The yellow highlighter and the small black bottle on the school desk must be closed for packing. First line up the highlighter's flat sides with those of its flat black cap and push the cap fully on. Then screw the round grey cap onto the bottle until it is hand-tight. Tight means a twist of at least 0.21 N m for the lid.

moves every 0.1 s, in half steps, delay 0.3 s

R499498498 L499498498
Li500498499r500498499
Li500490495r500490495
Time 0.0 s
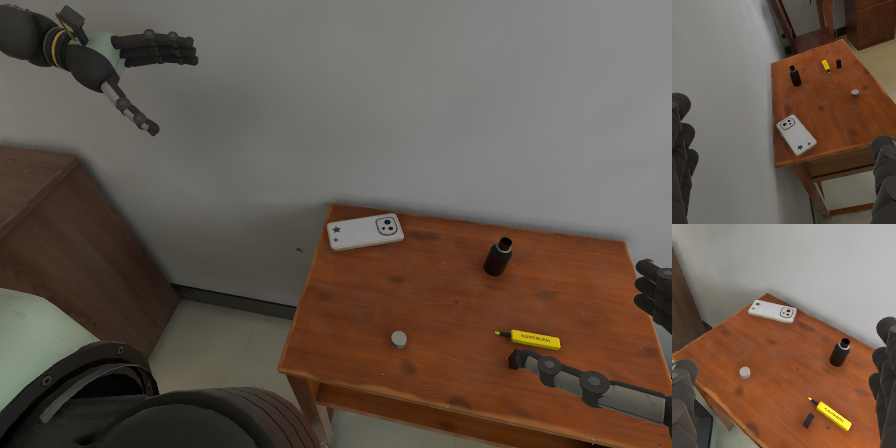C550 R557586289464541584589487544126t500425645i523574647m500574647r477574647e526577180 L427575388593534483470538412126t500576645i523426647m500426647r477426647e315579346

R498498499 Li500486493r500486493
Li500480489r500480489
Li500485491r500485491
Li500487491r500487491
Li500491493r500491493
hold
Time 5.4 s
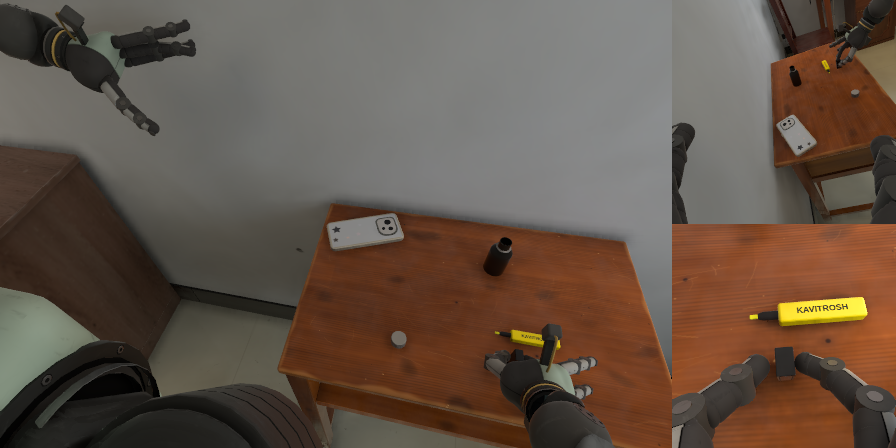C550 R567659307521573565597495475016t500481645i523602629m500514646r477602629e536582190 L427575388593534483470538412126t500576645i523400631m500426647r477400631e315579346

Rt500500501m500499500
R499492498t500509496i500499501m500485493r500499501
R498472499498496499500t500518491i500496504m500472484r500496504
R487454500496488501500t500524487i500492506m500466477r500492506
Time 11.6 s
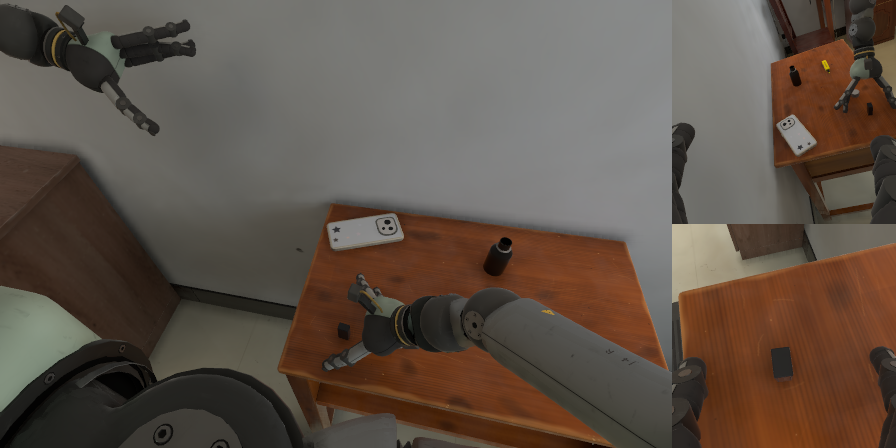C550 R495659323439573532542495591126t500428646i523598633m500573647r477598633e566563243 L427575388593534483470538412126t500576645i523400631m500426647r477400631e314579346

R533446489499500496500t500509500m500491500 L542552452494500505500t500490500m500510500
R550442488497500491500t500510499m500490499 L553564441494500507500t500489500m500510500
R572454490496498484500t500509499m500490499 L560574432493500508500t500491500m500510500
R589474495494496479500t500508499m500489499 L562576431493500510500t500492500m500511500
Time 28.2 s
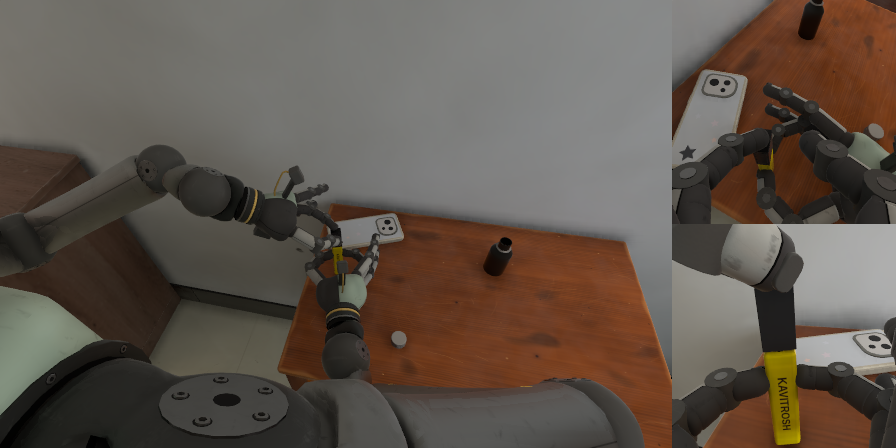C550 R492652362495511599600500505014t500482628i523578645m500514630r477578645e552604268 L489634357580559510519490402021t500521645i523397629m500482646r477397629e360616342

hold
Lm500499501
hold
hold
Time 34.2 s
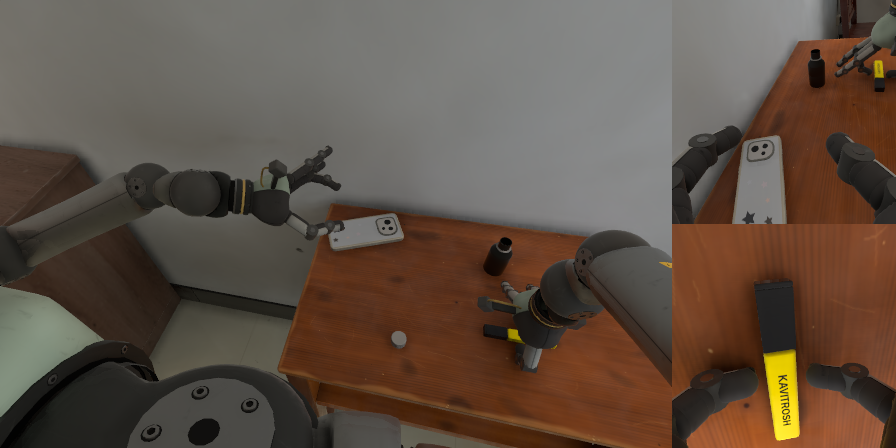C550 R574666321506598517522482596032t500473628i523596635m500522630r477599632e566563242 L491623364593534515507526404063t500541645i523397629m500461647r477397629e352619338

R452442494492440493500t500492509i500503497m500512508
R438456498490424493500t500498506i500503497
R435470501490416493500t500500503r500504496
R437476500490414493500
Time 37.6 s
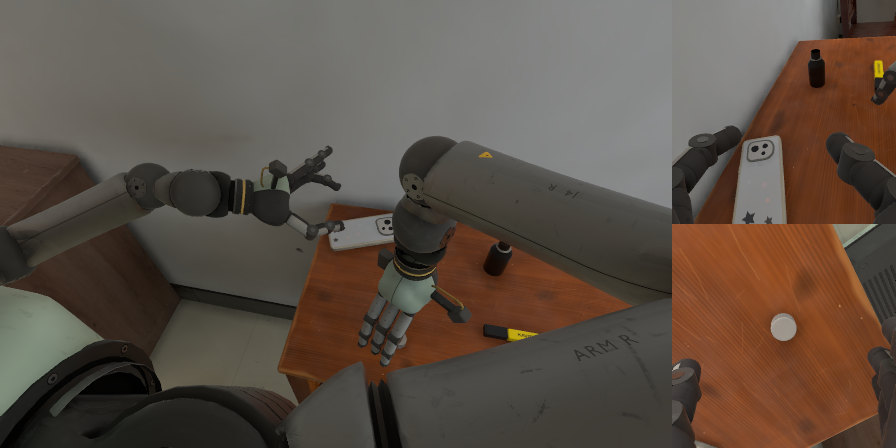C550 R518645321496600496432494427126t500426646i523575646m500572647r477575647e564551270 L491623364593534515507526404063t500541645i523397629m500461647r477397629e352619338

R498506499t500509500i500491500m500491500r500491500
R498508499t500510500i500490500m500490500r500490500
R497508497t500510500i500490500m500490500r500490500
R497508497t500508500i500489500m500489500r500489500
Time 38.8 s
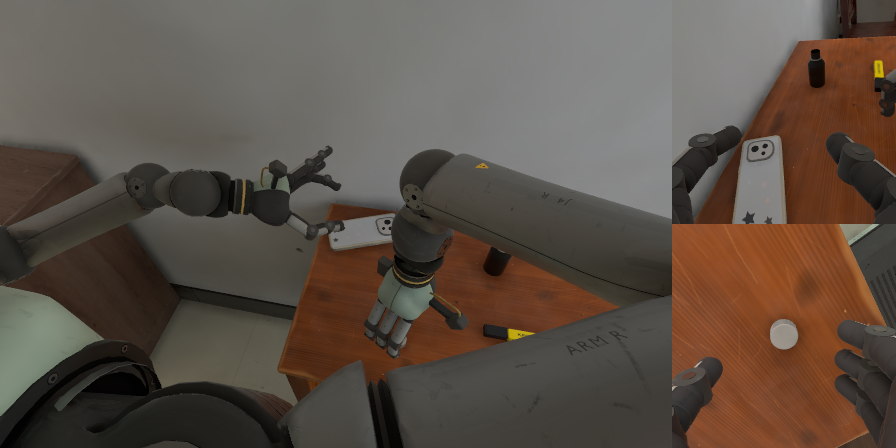C550 R519651321496600496432494427079t500446646i523543647m500542647r477543647e564553271 L491623364593534515507526404063t500541645i523397629m500461647r477397629e352619338

R497508497t500510500i500495500m500495500r500495500
R499508498t500510500i500496500m500496500r500495500
R499508498t500511500
R498508499t500504499m500498499r500498499
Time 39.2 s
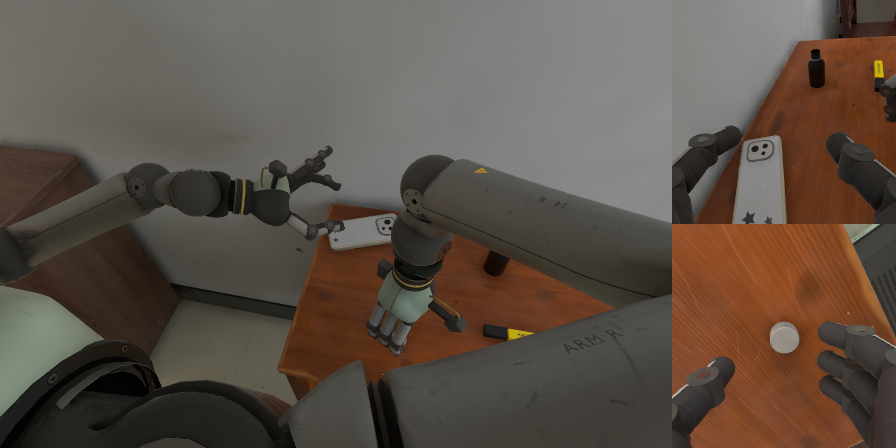C550 R518653321496600496432494427057t500456645i523530647m500532647r477531647e564554271 L491623364593534515507526404063t500541645i523397629m500461647r477397629e352619338

R498508499t500508499i500495499m500494499r500494499
R497508497t500502500i500499500m500499500r500499500
R497508497t500505500
R499508498t500503500i500502500m500502500r500502500
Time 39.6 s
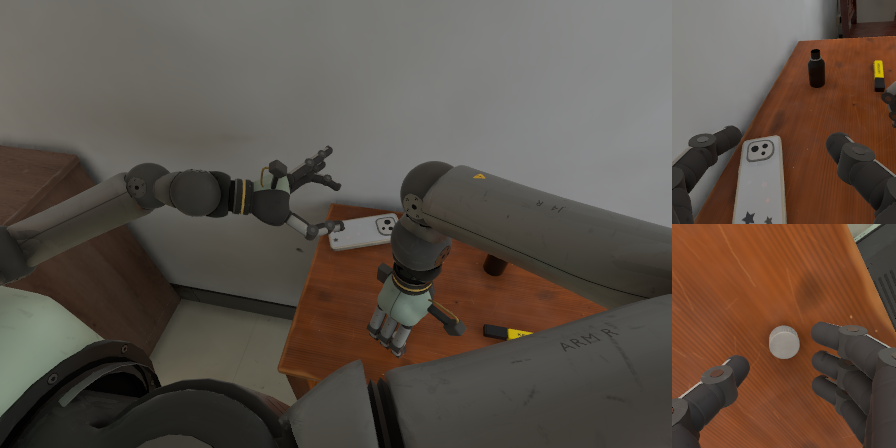C550 R519655321496600496432495427044t500466645i523528647m500528647r477528647e564555272 L491623364593534515507526404063t500541645i523397629m500461647r477397629e352619338

R499506498
R499506498
R498508499
R498508499
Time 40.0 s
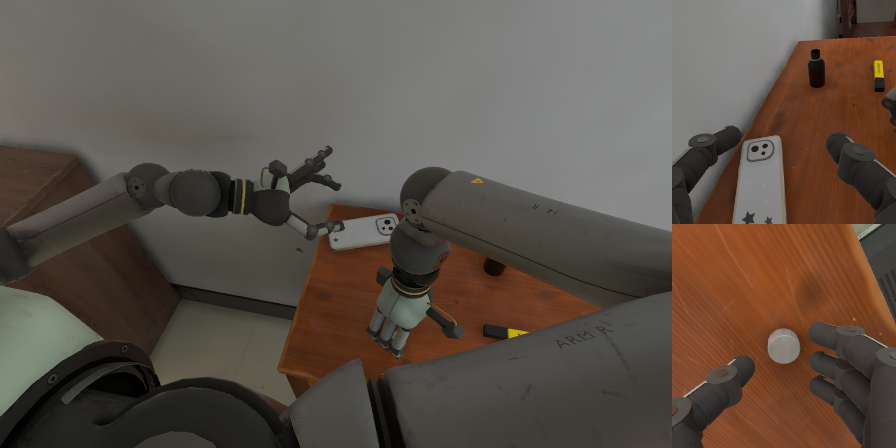C550 R518657321496600496432494427039t500470645i523527647m500527647r477527647e564556272 L491623364593534515507526404063t500541645i523397629m500461647r477397629e352619338

R499508498
R499508498
R497508497
R496508499
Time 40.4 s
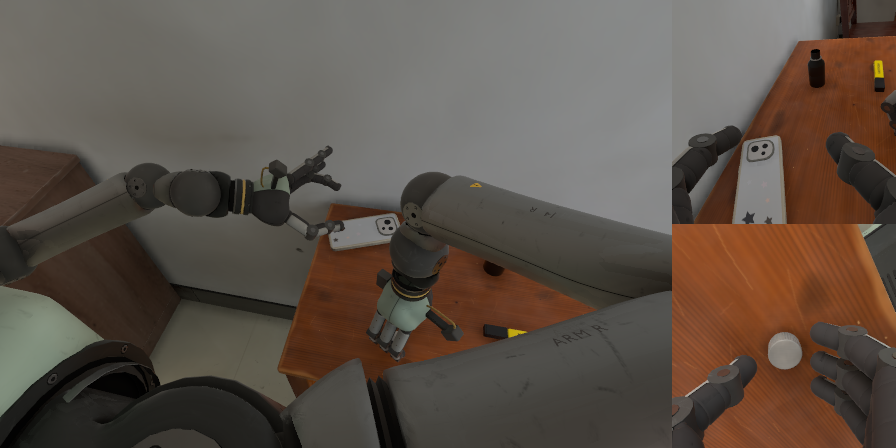C550 R518659321496600496432494427039t500470645i523528647m500527646r477527647e564557273 L491623364593534515507526404063t500541645i523397629m500461647r477397629e352619338

R498506499
R498506499
R496504501
R496504501
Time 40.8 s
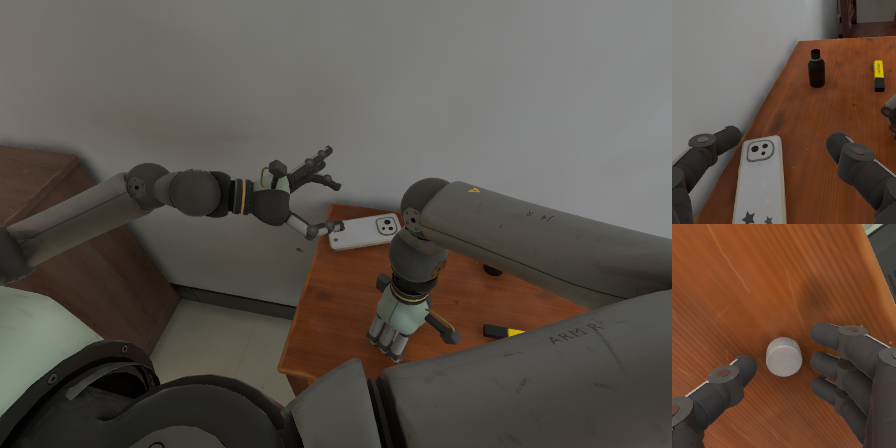C550 R518661320496600496432494427039t500470645i523528647m500527646r477527647e563557273 L491623364593534515507526404063t500541645i523397629m500461647r477397629e352619338

R496504501
R496504501
R499498498
hold
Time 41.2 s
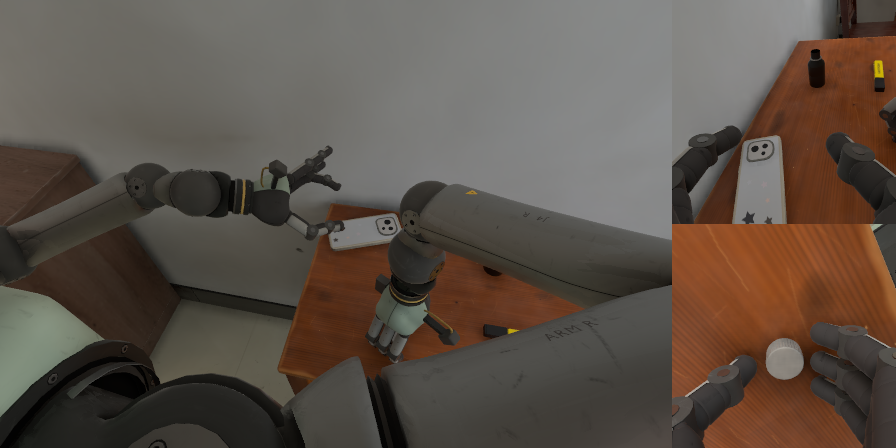C550 R518663321496600496432495427039t500471645i523528647m500527646r477527647e563558274 L491623364593534515507526404063t500541645i523397629m500461647r477397629e352619338

hold
hold
hold
hold
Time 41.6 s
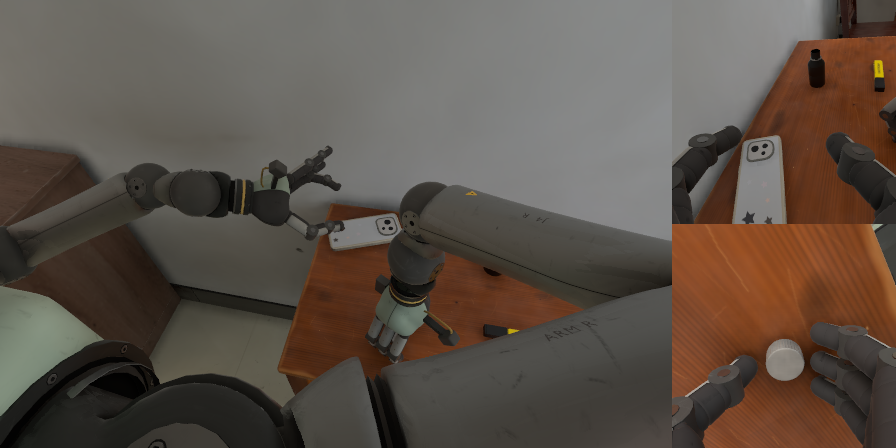C550 R518663321496600496432495427039t500471645i523528647m500527646r477527647e563558274 L491623364593534515507526404063t500541645i523397629m500461647r477397629e352619338

Rt500502500i500497500m500497500r500497500
Rt500506500i500494500m500494500r500494500
Rt500509500i500490500m500491500r500491500
Rt500511500i500489500m500489500r500489500
Rt500504499i500498499m500498499r500498499
Rt500511496i500495498m500494498r500495498
R496498499t500519491i500492496m500489495r500492496
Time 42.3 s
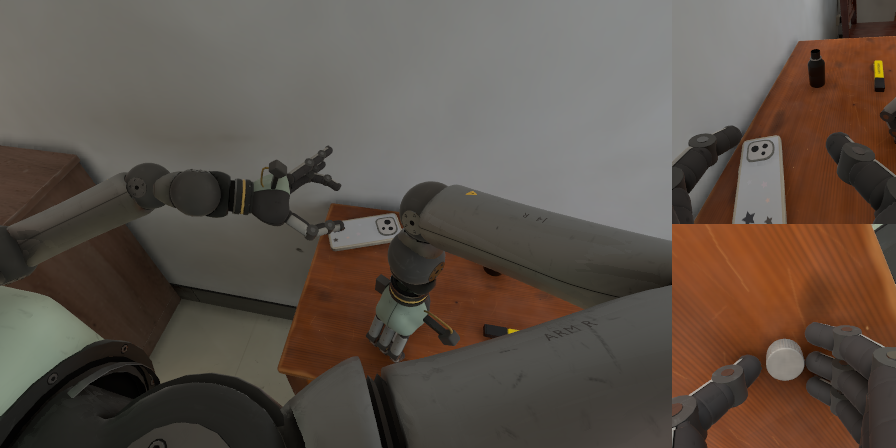C550 R518663321496600496432495427027t500477645i523521647m500521647r477521647e563558274 L491623364593534515507526404063t500541645i523397629m500461647r477397629e352619338

Rt500522490i500490496m500486495r500490496
Ri500491497m500482494r500491497
Rt500512496i500496500r500497500
Rt500507498i500499501r500501502
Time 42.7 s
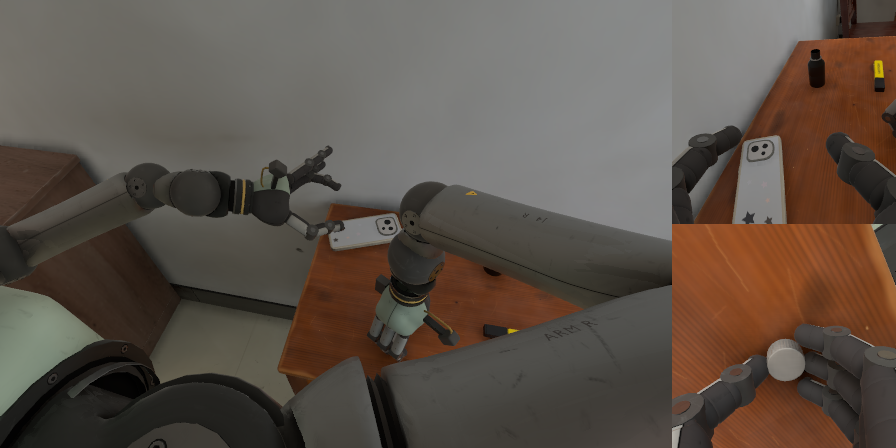C550 R518663321496600496432495427021t500484643i523513644m500522647r477513644e563558274 L491623364593534515507526404063t500541645i523397629m500461647r477397629e352619338

Rt500508498i500499500
Rt500511496i500497499r500499500
hold
hold
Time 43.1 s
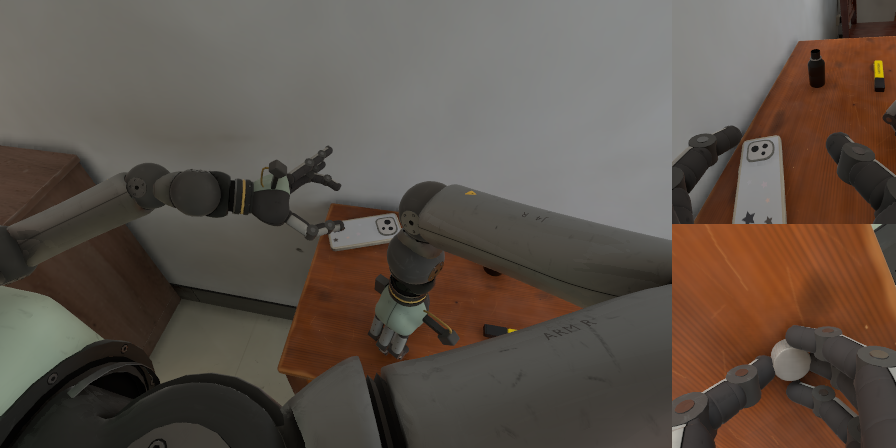C550 R518663321496600496432494427021t500485643i523510644m500523647r477509644e563558274 L491623364593534515507526404063t500541645i523397629m500461647r477397629e352619338

R499474498502496501500t500511496i500499500m500481494r500500501
R502448501502490501500
R510424507502468499500
R524414518502442499500
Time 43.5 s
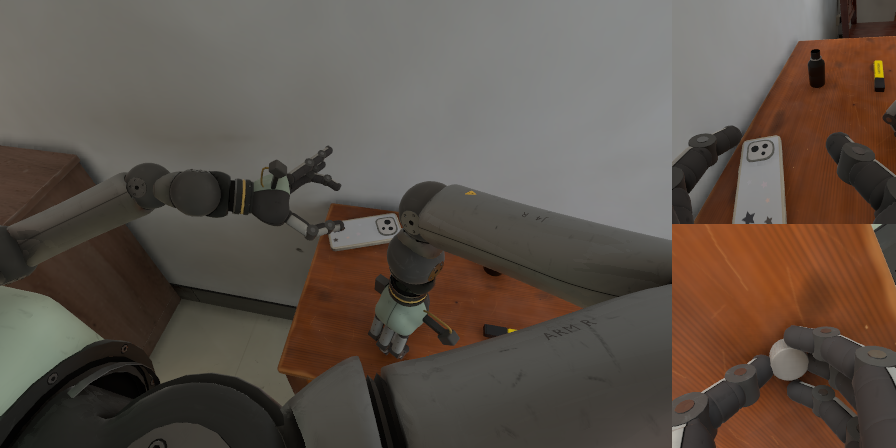C550 R518662321496600496432494427021t500484643i523509644m500522647r477508643e563557273 L491623364593534515507526404063t500541645i523397629m500461647r477397629e352619338

R546428535502424501500t500512496r500499499e497460495
R565452549500416500500t500513495i500498499m500480494e496464507
R572466553502412499500e492474514
R570476552502410499500e493482517
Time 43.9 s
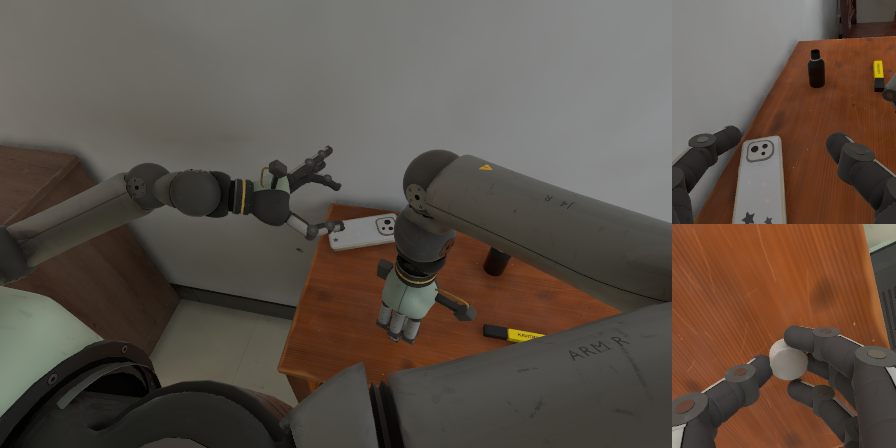C550 R522646324498600498459497409021t500484644i523509644m500522647r477509644e564551269 L491623364593534515507526404063t500541645i523397629m500461647r477397629e352619338

R569478550501412498500t500512496e491482522
R569478550501412498500
R569478550501412498500t500511496i500499500
R568476552501410498500m500481494r500501500
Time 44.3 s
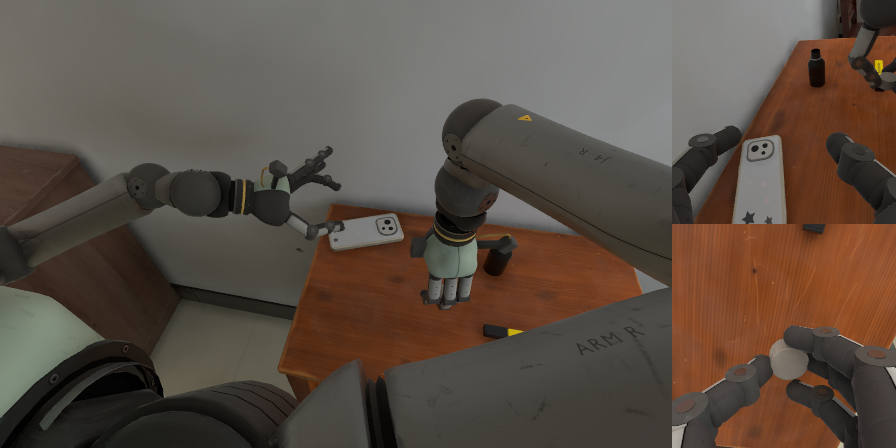C550 R538639335500600498523498403021t500484644i523509644m500522648r477507643e563546272 L491623364593534515507526404063t500541645i523397629m500461647r477397629e352619338

R571476555501410498500t500510496m500483494
R575476556499412498500i500500501m500484495r500501501e478476546
R578480555499422496500t500509497m500483494r500501501e474476553
R572486553499434496500m500482494
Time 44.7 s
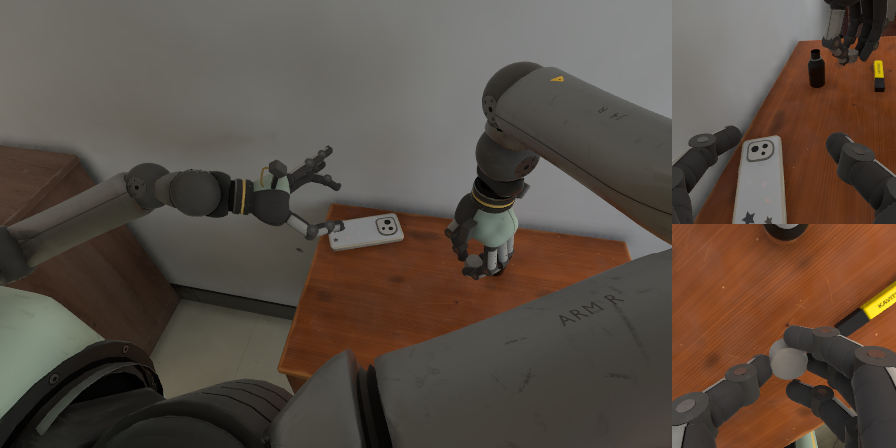C550 R555635347503600499579497438021t500483644i523509644m500522648r477508643e560543279 L491623364593534515507526404063t500541645i523397629m500461647r477397629e352619338

R546506535501456498500t500508497i500500499m500485495r500501500
R523522515501476498500m500486496
R508518502t500507498
Ri500501500m500483494
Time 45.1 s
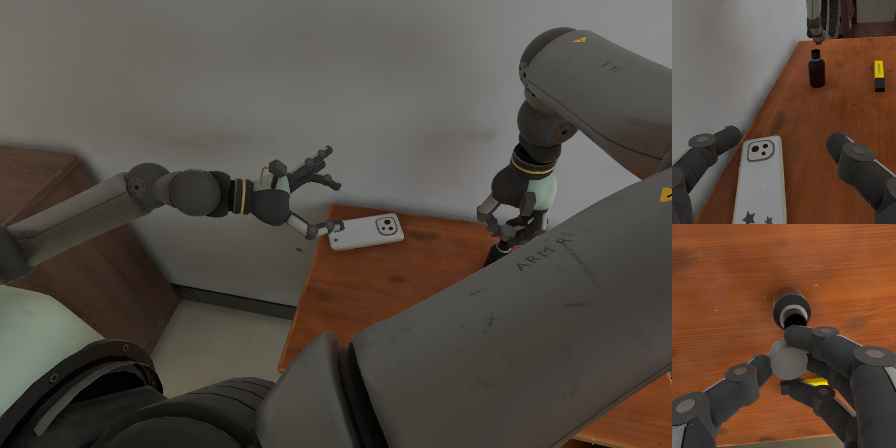C550 R571632358505600500599495487021t500483644i523510645m500522648r477509644e555540289 L491623364593534515507526404063t500541645i523397629m500461647r477397629e352619338

Rt500508497i500500501m500482494
Rt500509497
hold
Ri500500499m500485495
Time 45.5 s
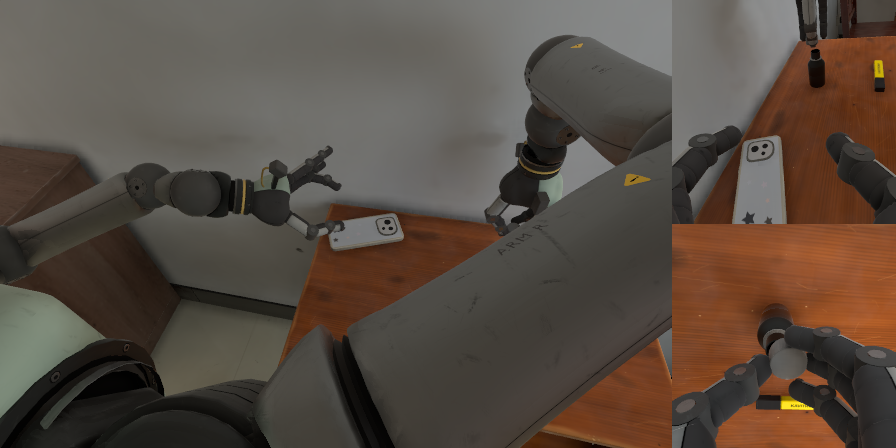C550 R573635359506600500600494494021t500482645i523510644m500522647r477510644e555541290 L491623364593534515507526404063t500541645i523397629m500461647r477397629e352619338

R497498497t500508497m500487496
hold
Ri500501500m500484495
hold
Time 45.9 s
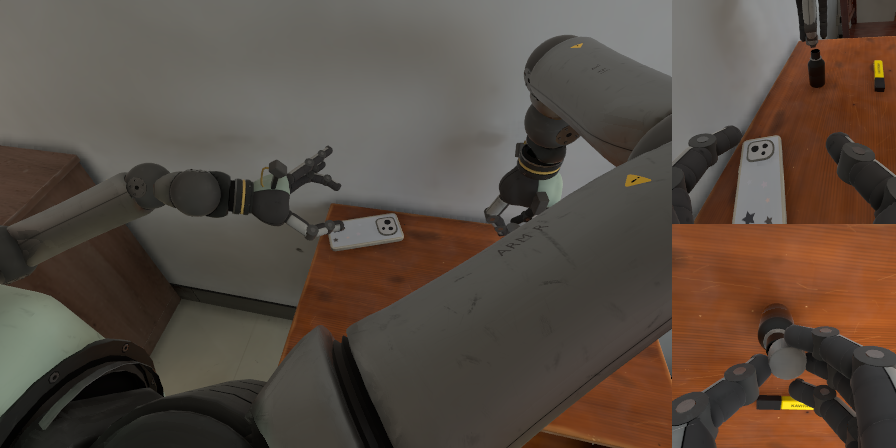C550 R573635359506600500600494494021t500482645i523509644m500521647r477510644e555541290 L491623364593534515507526404063t500541645i523397629m500461647r477397629e352619338

hold
R495498496t500510496i500499500
R493502496
R493504496499498498500
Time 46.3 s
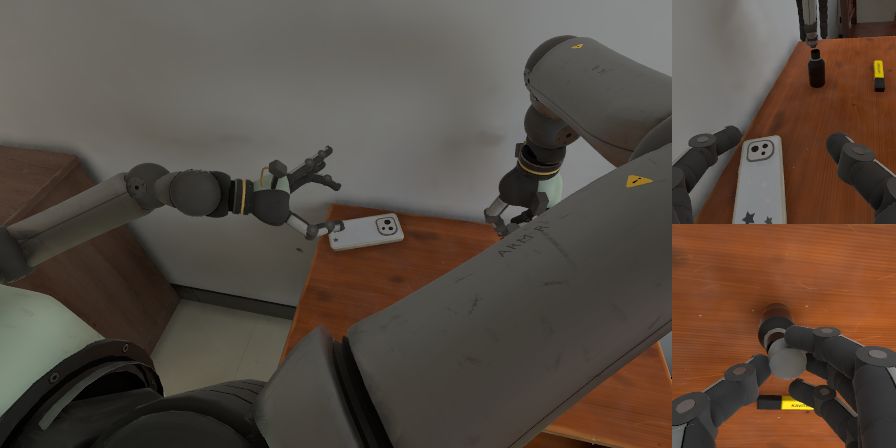C550 R573635359506600500600494494021t500482645i523510644m500521647r477510644e555541290 L491623364593534515507526404063t500541645i523397629m500461647r477397629e352619338

R495506496
R495504496497500497500
R495504496
R495504496499500498500
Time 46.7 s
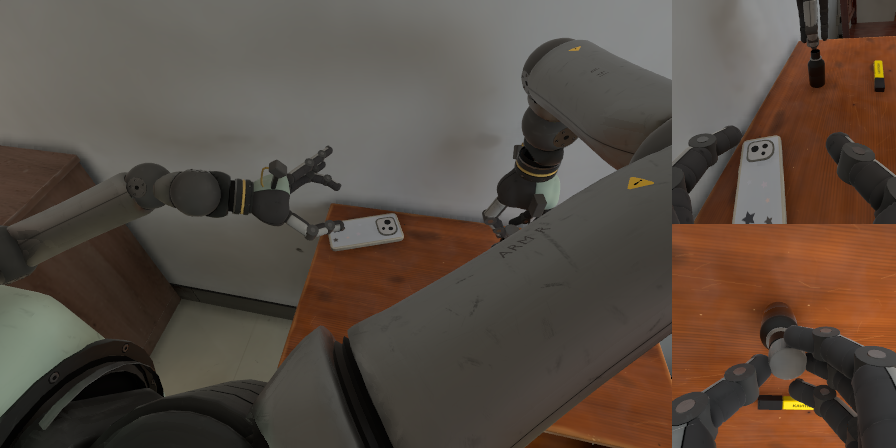C550 R572636359507600500600493495021t500483645i523509644m500521647r477510644e555541290 L491623364593534515507526404063t500541645i523397629m500461647r477397629e352619338

R493504494499500498500
R493506496499500498500
R497508497t500509497m500483494
R498508499
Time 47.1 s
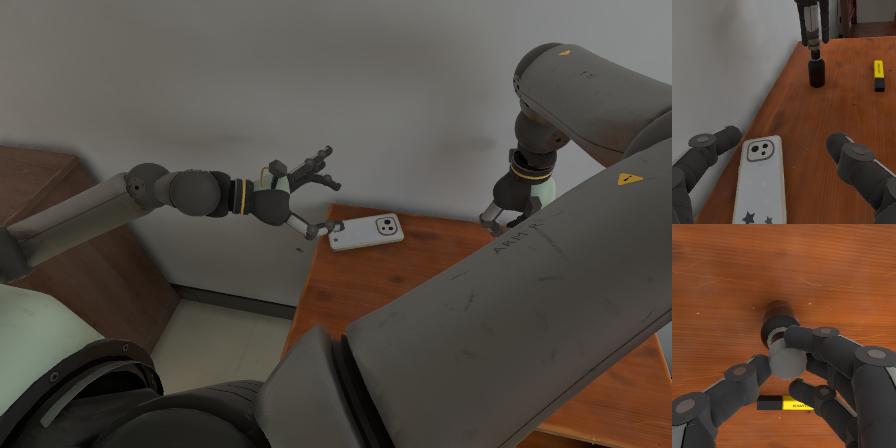C550 R571638358508600498599492494021t500483645i523509644m500521647r477510644e555542291 L491623364593534515507526404063t500541645i523397629m500461647r477397629e352619338

R499508498
R497508497
R496508499
R498508499
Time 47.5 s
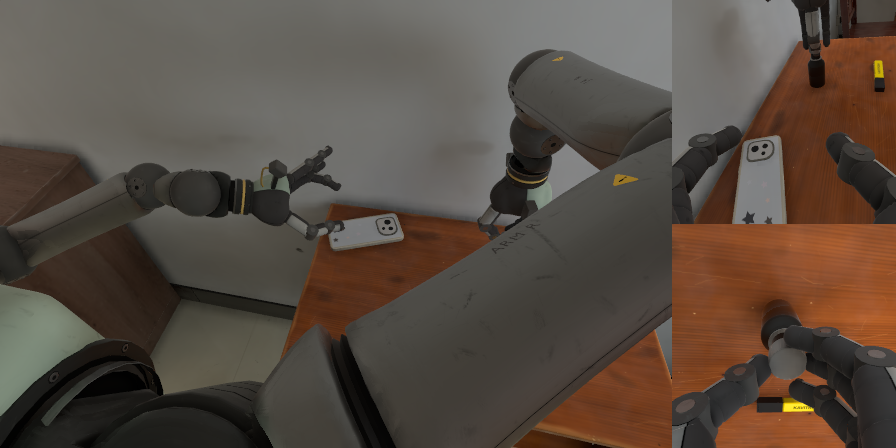C550 R571640358509600497599491495021t500482645i523509644m500521647r477510644e555543291 L491623364593534515507526404063t500541645i523397629m500461647r477397629e352619338

R498508499
R497496497
R499496498i500501500m500485495
Rt500509497m500484494
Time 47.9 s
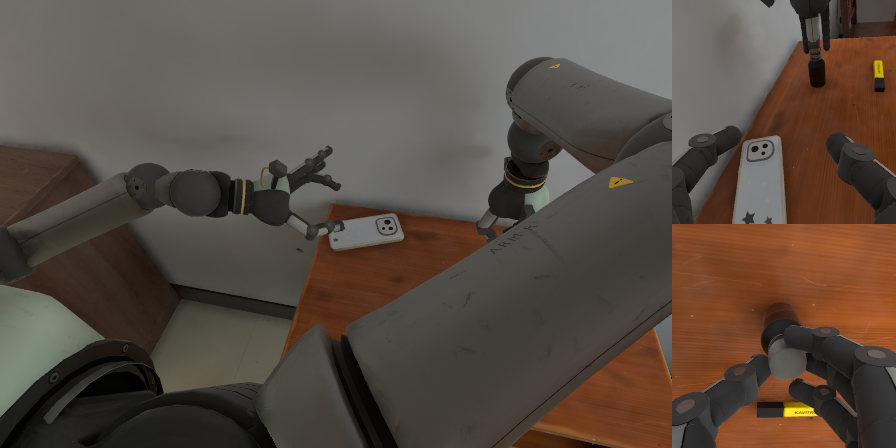C550 R571642358509600498599491494021t500482645i523509644m500521647r477510644e555543292 L491623364593534515507526404063t500541645i523397629m500461647r477397629e352619338

hold
hold
hold
R496502499501500498500t500512496i500498500m500482494r500498500
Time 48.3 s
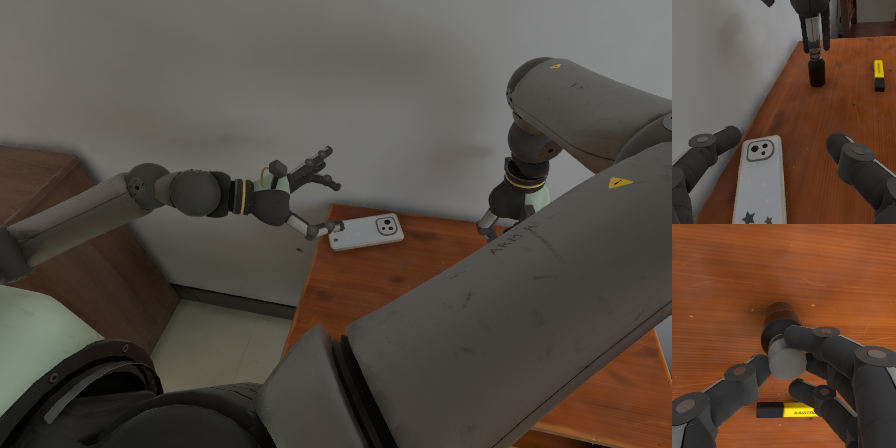C550 R571642358509600498599491495021t500482645i523510644m500521647r477510644e555543291 L491623364593534515507526404063t500541645i523397629m500461647r477397629e352619338

R496508499501502496500t500520491i500494498m500478492r500494498
R496510499499512496500t500522490m500477491r500493497
R496510499499526498500i500494498m500476491
R496510501499554498500m500474490r500497499
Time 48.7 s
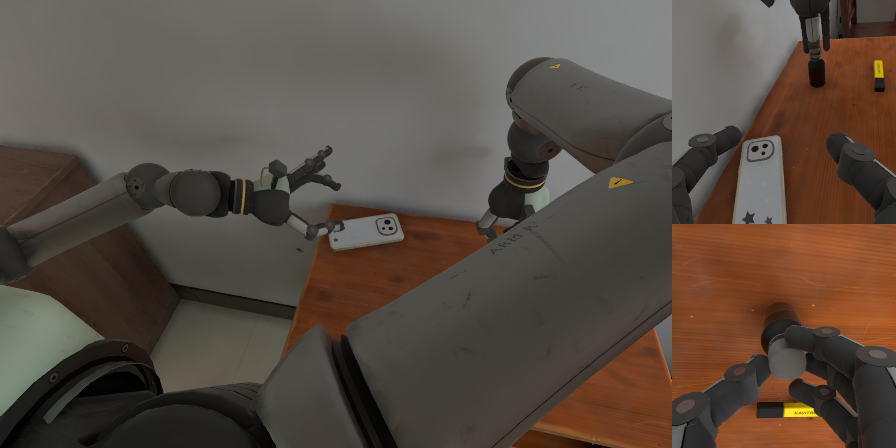C550 R571642358510599498599490494021t500483645i523509644m500521647r477509644e555543291 L491623364593534515507526404063t500541645i523397629m500461647r477397629e352619338

R497508503499582496500t500518492m500473490r500499500
R497508503497594495500
R499508504497596497500
R499508502499596498500
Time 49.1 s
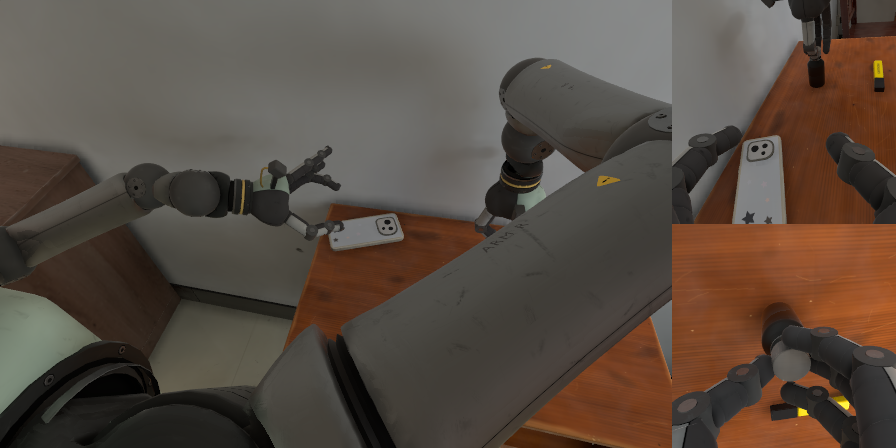C550 R571643359511599494593488465020t500485643i523508644m500523647r477503642e553546296 L491623364593534515507526404063t500541645i523397629m500461647r477397629e352619338

R499508502499598498500e471512541
R502508501498598499500t500517493m500472489e472512538
R504506501498598499500e479516529
R504508499498596499500
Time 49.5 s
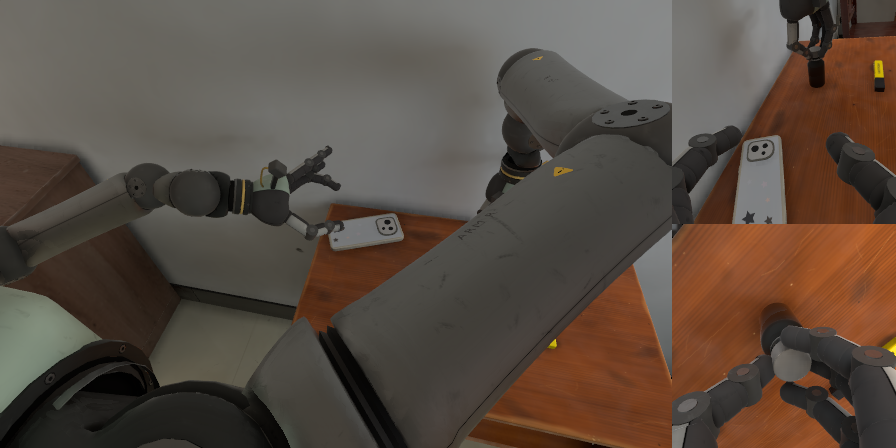C550 R571643360506599487547486413020t500486643i523507644m500523647r477503642e549549303 L491623364593534515507526404063t500541645i523397629m500461647r477397629e352619338

R505508497501596498500e494516507
R506506495501596498500e503510497
R504506495500590500500
R502508494500558500500
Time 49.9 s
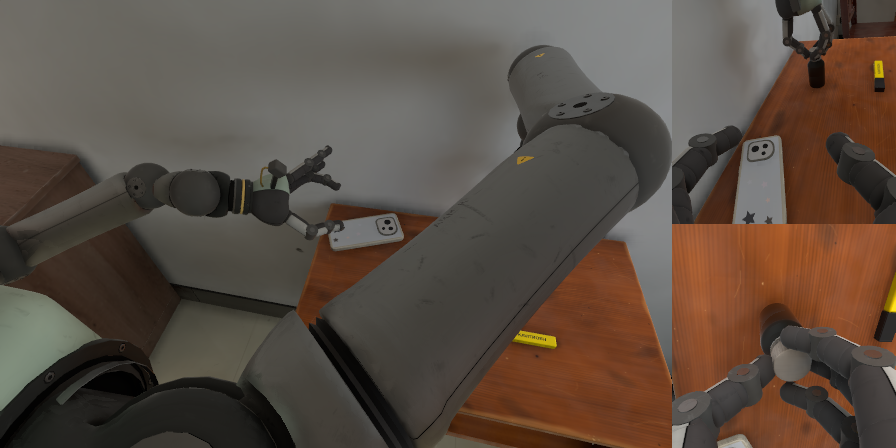C550 R572643361495599486477485404020t500486643i523507644m500523647r477503642e546551306 L491623364593534515507526404063t500541645i523397629m500461647r477397629e352620339

hold
hold
hold
R497476497e495478503
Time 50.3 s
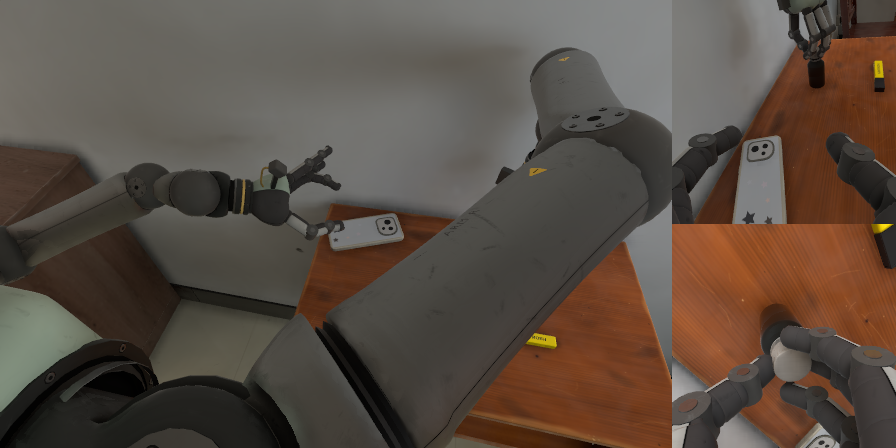C550 R572643361489599491433486427020t500486643i523507644m500523647r477503642e548552304 L491623364593534515507526404063t500541645i523397629m500461647r477397629e352619338

R489446497501496502500t500516493m500471488e497458497
R454432499507482506500e509448478
R419434499510466507500e518448460
R395444502516454511500e517454459
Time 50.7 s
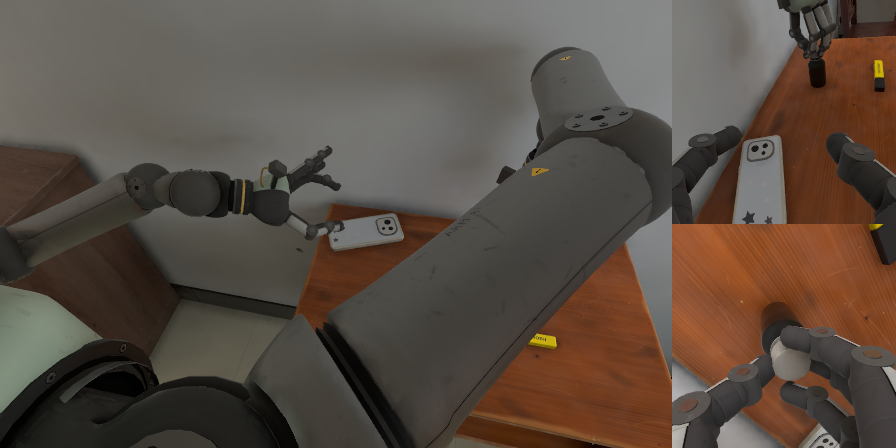C550 R572640361489599491433485427020t500485644i523506643m500523647r477503642e549547303 L491623364593534515507526404063t500541645i523397629m500460647r477397629e352620339

R384456503519448514500e515470465
R380462504519444514500e511480470
R381462506521442513500e509486476
R382462504524442511500e505488483
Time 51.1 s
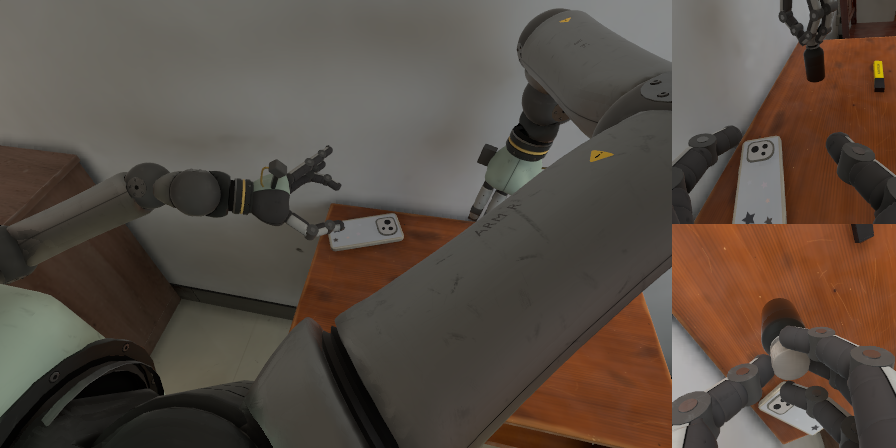C550 R554627362484599496456489411020t500485644i523506643m500523647r477503642e553537292 L491623364593534515507526404063t500541645i523397629m500460647r477397629e351619338

R382462504524446509500e501486490
R387466501520454508500
R396472500517464507500
R415484499511476503500
